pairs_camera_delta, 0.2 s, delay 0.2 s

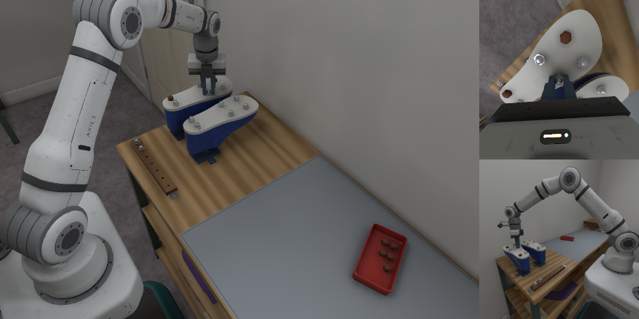R -99 -221 1107, -2 69 73, 100 -1 3, 16. Base. Camera 810, 2 -69 -73

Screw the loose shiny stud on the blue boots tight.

position x=+0 y=+1 z=+0 rotation rx=+0.1 ry=-2.2 rz=-2.3 grip=+15 | base forward=+0 left=+0 turn_left=+0.0
